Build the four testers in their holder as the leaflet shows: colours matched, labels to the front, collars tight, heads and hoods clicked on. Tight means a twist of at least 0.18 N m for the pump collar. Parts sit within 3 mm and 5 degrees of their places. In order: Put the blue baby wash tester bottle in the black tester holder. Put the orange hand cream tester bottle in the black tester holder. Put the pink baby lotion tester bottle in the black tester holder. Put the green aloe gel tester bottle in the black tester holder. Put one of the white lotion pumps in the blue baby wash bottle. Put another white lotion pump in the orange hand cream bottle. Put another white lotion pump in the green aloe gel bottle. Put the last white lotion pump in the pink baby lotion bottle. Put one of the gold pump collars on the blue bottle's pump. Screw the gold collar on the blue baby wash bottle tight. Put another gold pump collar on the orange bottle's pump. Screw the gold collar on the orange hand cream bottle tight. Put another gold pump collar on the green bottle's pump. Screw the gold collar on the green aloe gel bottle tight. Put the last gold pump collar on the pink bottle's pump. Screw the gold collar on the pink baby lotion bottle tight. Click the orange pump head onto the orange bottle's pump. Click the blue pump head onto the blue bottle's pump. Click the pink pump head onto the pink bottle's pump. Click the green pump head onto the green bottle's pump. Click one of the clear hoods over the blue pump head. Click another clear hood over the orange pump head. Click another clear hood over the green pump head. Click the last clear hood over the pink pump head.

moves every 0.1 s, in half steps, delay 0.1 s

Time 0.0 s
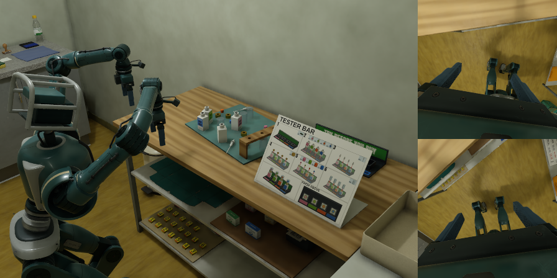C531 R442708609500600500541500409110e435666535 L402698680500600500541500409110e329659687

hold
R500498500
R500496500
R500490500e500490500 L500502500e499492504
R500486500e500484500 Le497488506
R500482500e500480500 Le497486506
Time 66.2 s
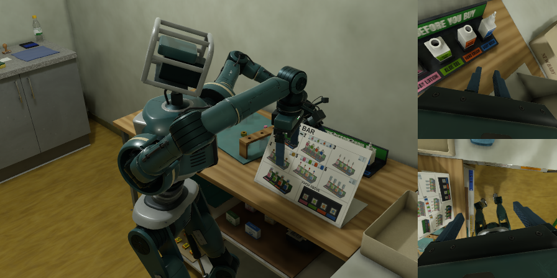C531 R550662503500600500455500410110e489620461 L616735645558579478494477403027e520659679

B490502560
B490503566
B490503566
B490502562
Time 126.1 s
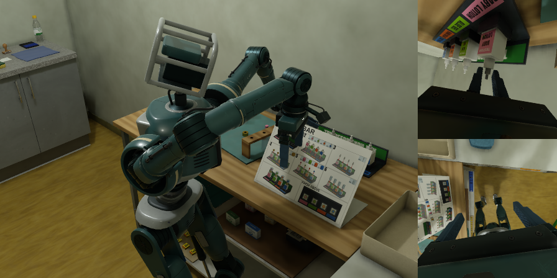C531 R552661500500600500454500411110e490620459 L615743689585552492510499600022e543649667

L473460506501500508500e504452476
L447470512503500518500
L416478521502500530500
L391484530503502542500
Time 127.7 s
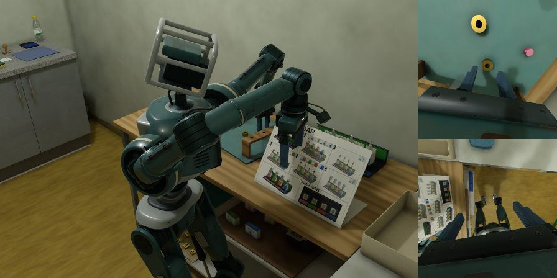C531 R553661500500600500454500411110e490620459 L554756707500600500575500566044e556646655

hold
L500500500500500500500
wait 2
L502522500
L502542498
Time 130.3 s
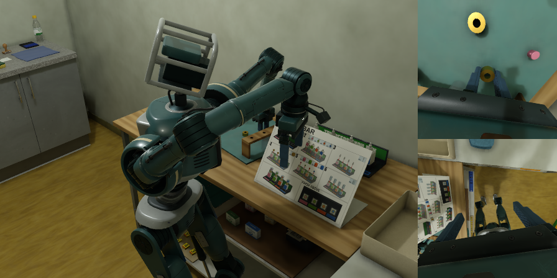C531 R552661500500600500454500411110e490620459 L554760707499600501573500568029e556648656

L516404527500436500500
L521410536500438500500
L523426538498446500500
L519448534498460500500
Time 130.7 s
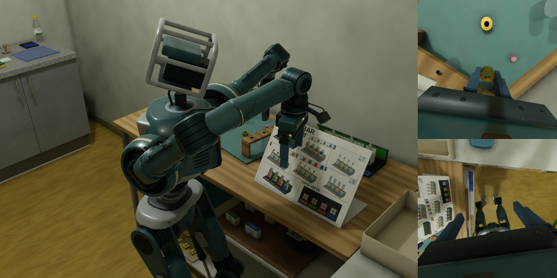C531 R552661499500600500454500411110e490620459 L558740712499600501539499592029e560643649

L516466527500476500500
L509482515
L502494506500496500500
hold
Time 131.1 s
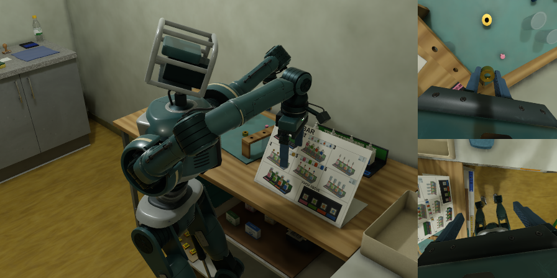C531 R552661500500600500454500411110e490620459 L561732717499600500519500598029e561645649

hold
hold
B508498494
B523494484
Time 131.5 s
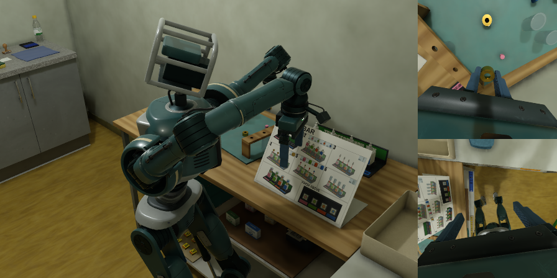C531 R552661500500600500454500411110e490620459 L561732718499600500518500598029e561645649

B538489474
B548485467
B551484465
B547486468
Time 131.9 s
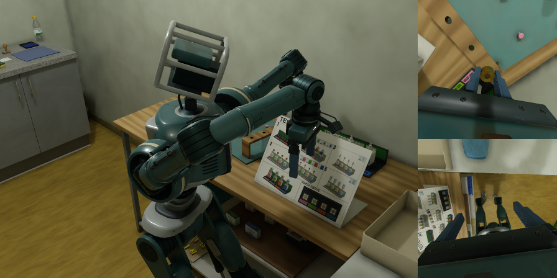C531 R559662483500600500447500415110e494620447 L583732700499600500525500597029e577645632

B537489474
B523493484
B510498493
B511499492
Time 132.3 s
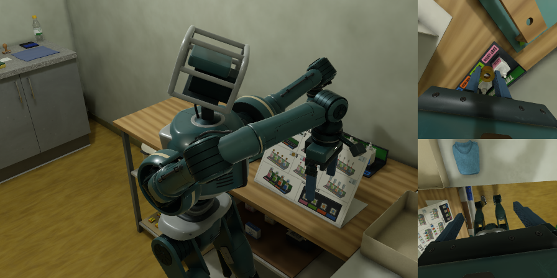C531 R565662464500600500441500419110e497620432 L605732679499600501533500594029e595645610

B524498482
B540495471
B550493465
L503498496 B553493463
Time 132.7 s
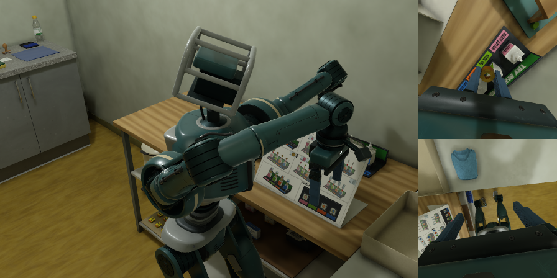C531 R568661454501600500437500422110e499620426 L620732666499600500538500593029e606645598

B548494467
B538495474
B523497484
hold
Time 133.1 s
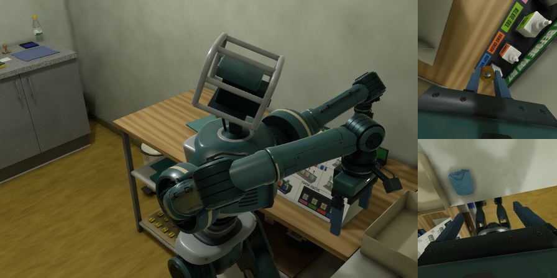C531 R575662430500600500429500429110e503620410 L648732636499600501547500588029e627645571

hold
hold
hold
hold
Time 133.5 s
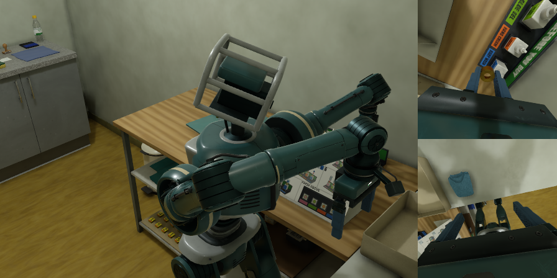C531 R575661429500600500429500430110e503620409 L649732634499600500548500588029e628645569

hold
hold
hold
hold
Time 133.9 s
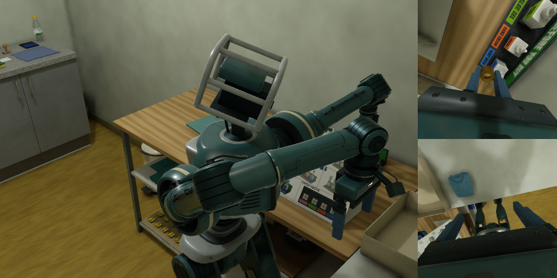C531 R575661429500600500429500430110e503620409 L650732634499600501548500588029e628645569

L512502509500480500500
L527506518500458500500
L535510525500440500500e498530527
L539510526500428500500e494530534
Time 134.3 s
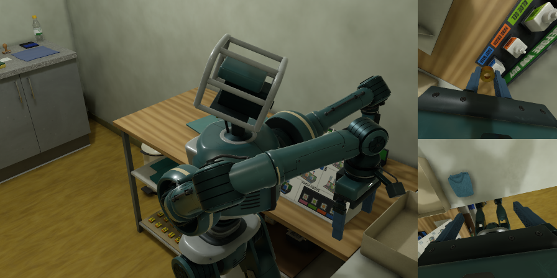C531 R575661429500600500429500430110e503620409 L652732635499600501534500594029e629648570

L537510524500434500500e492532535
L530510522502448500500e491526533
L519522512500470498500e492522527
L507534504e495520515
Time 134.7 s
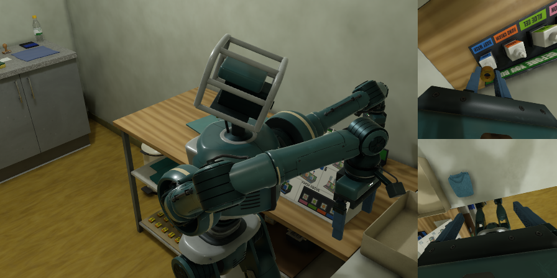C531 R575661429500600500429500430110e503620409 L660735641499600501487499599029e627654578

L500538502e496516509
L500532500
L500520500
hold
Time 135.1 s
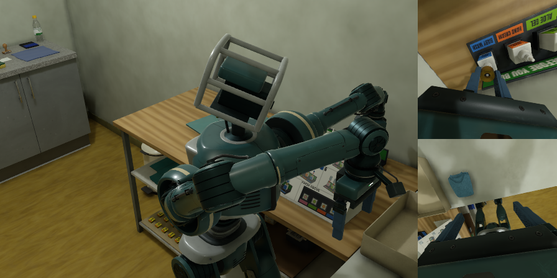C531 R575661429500600500429500430110e503620409 L661742641499600500483500599029e627658581

hold
hold
hold
L500500500502500501500
hold
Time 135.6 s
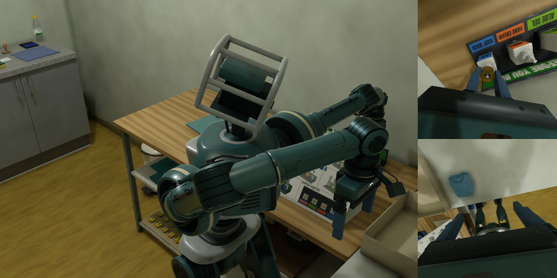C531 R575661429500600500429500430110e503620409 L661743641499600501483499599029e626659581

L500502500
L500504500
L500504500
L500506498
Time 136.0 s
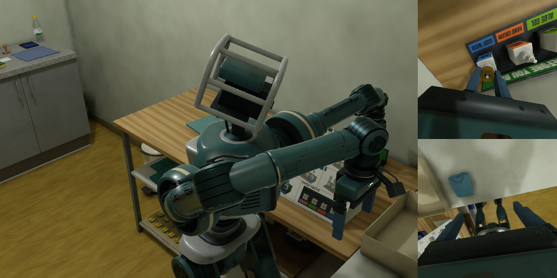C531 R575661429500600500429500430110e503620409 L661743641499600501483498599029e627659581

L500506498
L500506500
hold
L500502500
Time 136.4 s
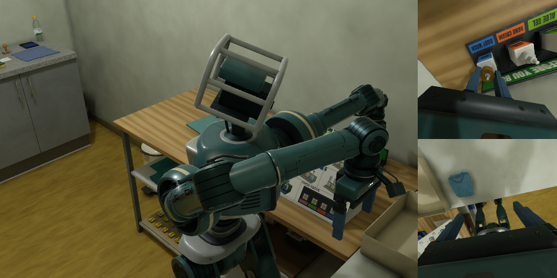C531 R575661429500600500429500430110e503620409 L661745641499600501483498599029e627659581

hold
hold
L500504500
L500508500500504500500
L500506500500532500500
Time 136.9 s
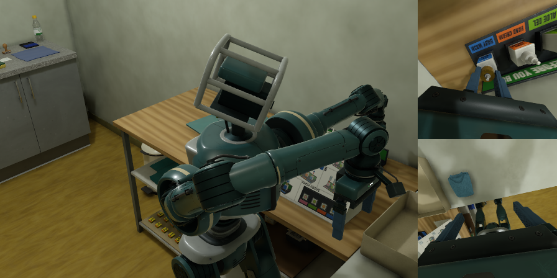C531 R575661429500600500429500430110e503620409 L661745641499600501483498599029e627660581

L500502500500566500500
L500502500500592500500
L500502500498606500500
L500502500498614500500
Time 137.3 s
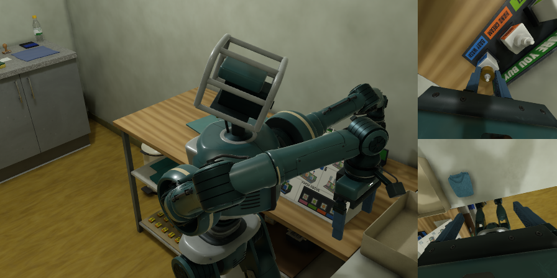C531 R575661429500600500429500430110e503620409 L661746641499600502536499593029e626659582

L500502500500614500500
L500502498500612500500
L500502498498614500500
L498502500498614500500
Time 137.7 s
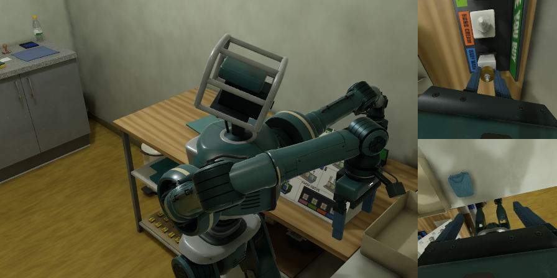C531 R575661429500600500429500430110e503620409 L661746641499600502590500543029e625658584

L498502500498614500500e500504500
L498500500500614500500
L500500500500614502500e503504497
L500502500500612502500
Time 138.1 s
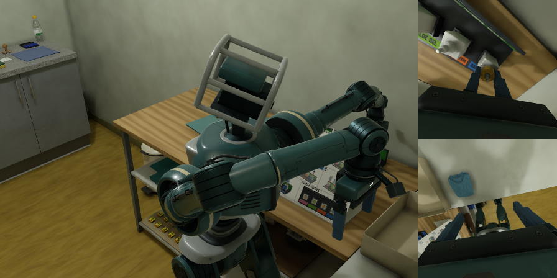C531 R575661429500600500429500430110e503620409 L661746641499600501587501451029e624658584

L498502500500614500500e500500500
L498500500498614500500
L500502500500616502500e501502498
L500502500500616502500
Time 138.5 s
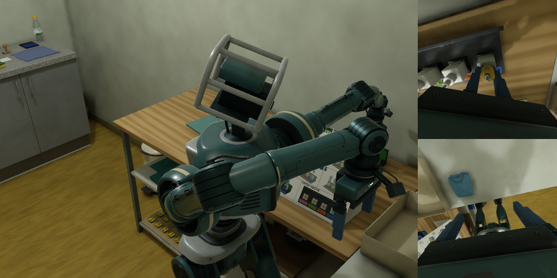C531 R575661429500600500429500430110e503620409 L661746641499600501519501402029e624658585

L500500500500614500500e502500500
L500500500498612500500
L500500500500612500500e500498500
L500502500500614500500e501500496
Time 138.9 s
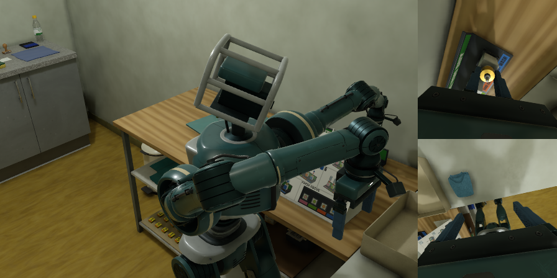C531 R575661429500600500429500430110e503620409 L661746641499600502447501415029e624658585

L500500500500612500500
L500500500500600500500e501500498
L500500500500582500512
L500500500500548500500
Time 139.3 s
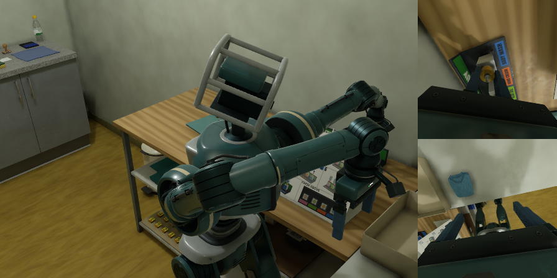C531 R575661429500600500429500430110e503620409 L661746641499600502401500487029e624658584

hold
L500500500500502500500
L500500500500496500500
L500500500500470500500
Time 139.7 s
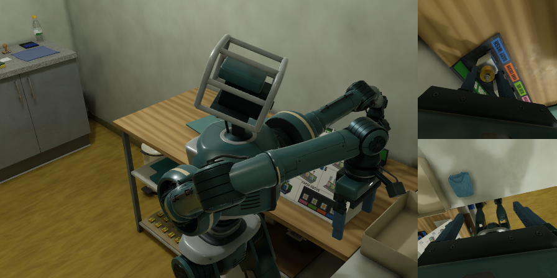C531 R575661429500600500429500430110e503620409 L661746641499600502400499501041e624658584

L500500500500438500500
L500500500500414500500
L500500498500402500500
L501500498500396500500
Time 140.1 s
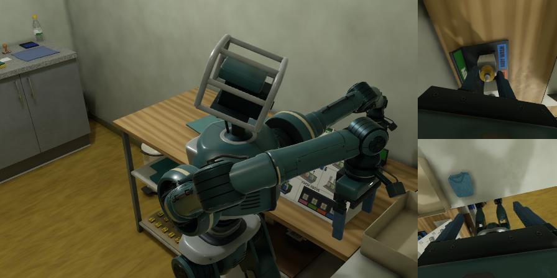C531 R575661429500600500429500430110e503620409 L661746641499600502412500453041e625658583

L502500500500396500500
L500500500500396500500
L500500500500396500500e500502502
L500500500500394500500
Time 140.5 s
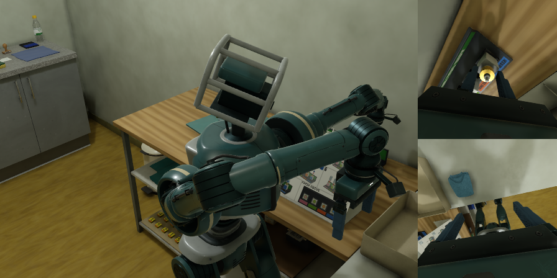C531 R575661429500600500429500430110e503620409 L661746641499600502462501408041e626660582

L500500500500394498500e500500500
L500500500500394500500
L500498500500396500500e501502498
L500500500500394500500e499500502
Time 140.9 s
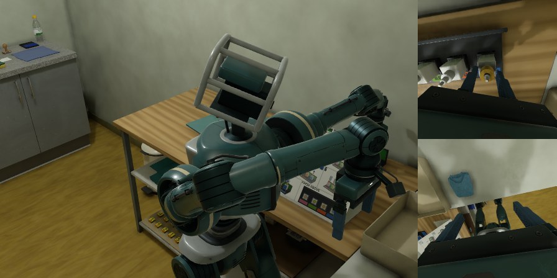C531 R575661429500600500429500430110e503620409 L661746641498600501548502412041e626660582

L500500500500394500500
L500500500500394500500e497498505
L500500500500396500500
L500500500500394500500e499500502
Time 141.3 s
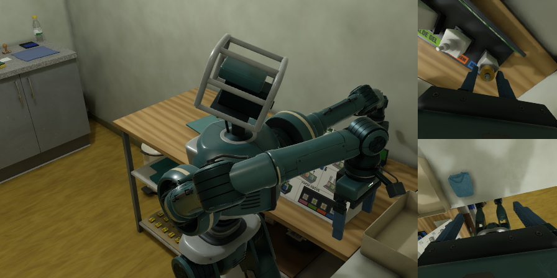C531 R575661429500600500429500430110e503620409 L661746641499600501596502474041e626660582

L500500500500394500500
L500500500500396500500
L500500500500394500500e497496503
L500500500500396500500
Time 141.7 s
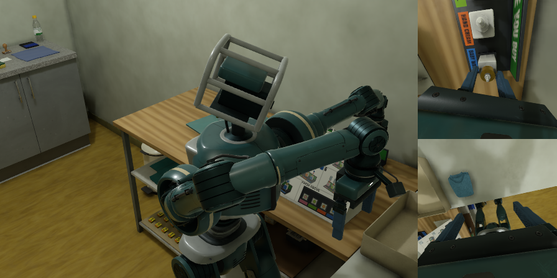C531 R575661429500600500429500430110e503620409 L661746641499600501591501542041e626661582

L498500500500398500500e500498498
L500500500500408500500e500498500
L502500500500426500500
L500502500500456500500
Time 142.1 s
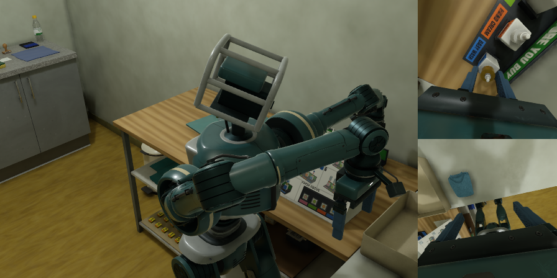C531 R575661429500600500429500430110e503620409 L661746641499600500532500595041e626660582

hold
L500500500500498500500
hold
L500500500500500500460
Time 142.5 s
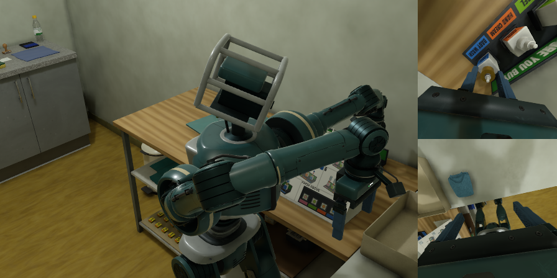C531 R575661429500600500429500430110e503620409 L661746641499600500519500598041e626660582

L500500500
hold
hold
L500500500500506500500
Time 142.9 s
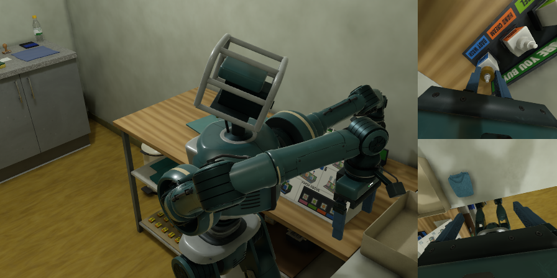C531 R575661429500600500429500430110e503620409 L661746641499600500519500598029e626660582

L500500500500532500500
L500500500500560500500
L500500500500584500500
L500500500500598500500
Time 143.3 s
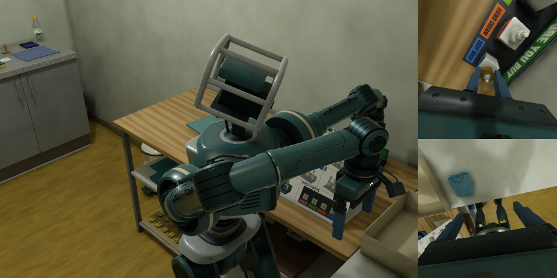C531 R575661429500600500429500430110e503620409 L661746641499600501549500587029e626660582

L500500500500604500500
L500500500500604500500
L500500500500604500500
L500500500500606500500
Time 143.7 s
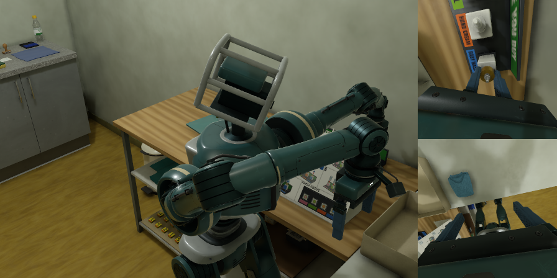C531 R575661429500600500429500430110e503620409 L661746641498600501596501528029e625659584

L500500500500606500500
L500500500500604498500e500498500
L500500498498604500500
L501500498500606500500e502500500
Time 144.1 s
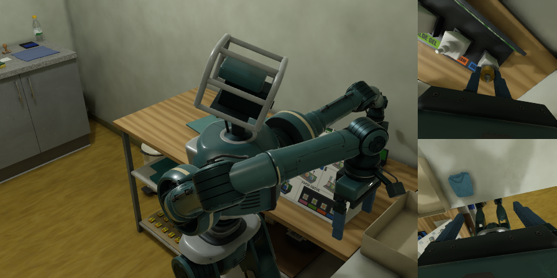C531 R575661429500600500429500430110e503620409 L661746641499600501587502451029e624658584

L501500498500606500500
L500500500498606500500e498500499
L500500500498606500500
L500500500498606500500e500502498
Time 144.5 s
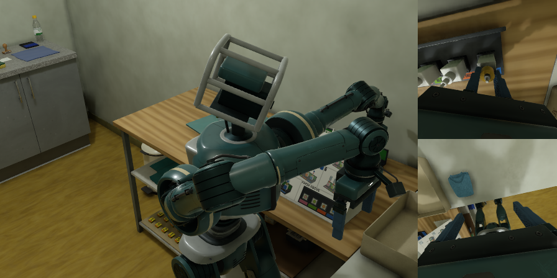C531 R575661429500600500429500430110e503620409 L661746641498600502526502403029e624658584

L500500498500606500500
L500500498500606500500e501498498
L500500498498606500500e501502498
L500500500498606500500
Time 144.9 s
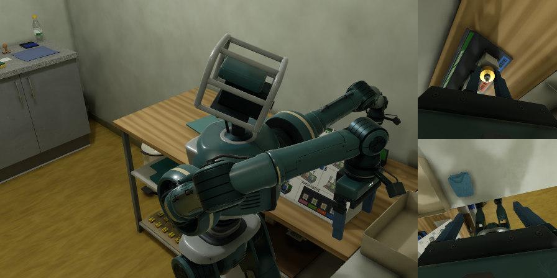C531 R575661429500600500429500430110e503620409 L661747641499600502458501409029e624658584

L500500500498604500500e500504500
L500500498500602500500
L500500498500594500500
L500500498498576500512
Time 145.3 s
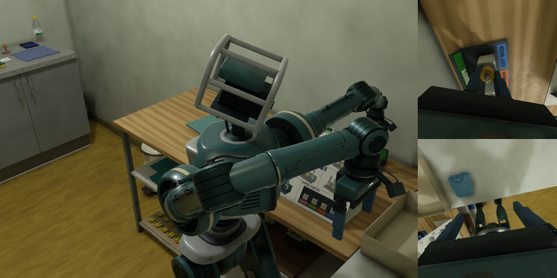C531 R575661429500600500429500430110e503620409 L661747641499600502403500474029e624658584

L498500500498544500500
L499500502500514500500
hold
L500500500500494500500
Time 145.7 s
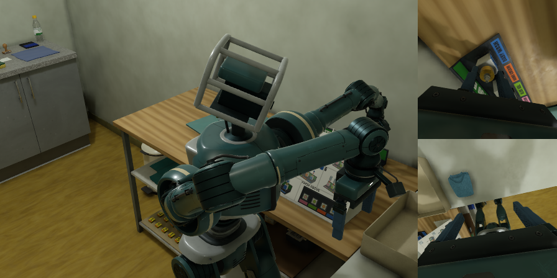C531 R575661429500600500429500430110e503620409 L661747641499600501400499501041e623657585

L500500500500470500500
L500500500500440500500
L500500500500416500500
L502500500500402500500
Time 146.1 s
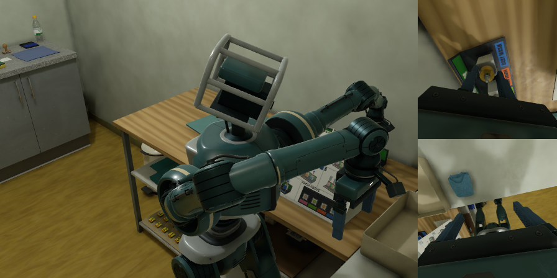C531 R575661429500600500429500430110e503620409 L661747641499600501405500470041e624658585

L500500500500396500500
L500500500500394500500
L500500500500394500500
L500500500500394500500
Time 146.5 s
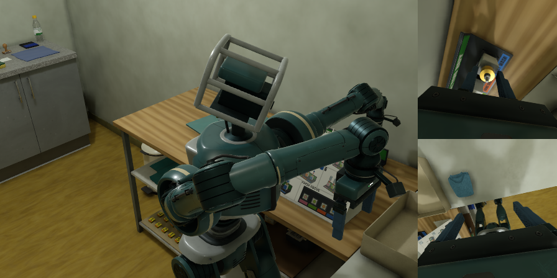C531 R575661429500600500429500430110e503620409 L661747641499600501454501411041e625659583

L500500498500396500500
L501500498500396500500e502502501
L502500500500396500500
L500500502500394500500e499502502
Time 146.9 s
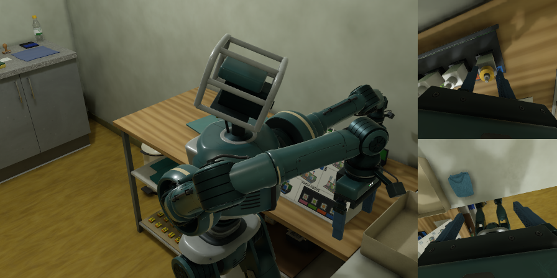C531 R575661429500600500429500430110e503620409 L661747641499600501531502405041e626660582

L500500500500396500500
L500500500500394500500e497498505
L500500500500396500500
L498500500500394500500e497498507
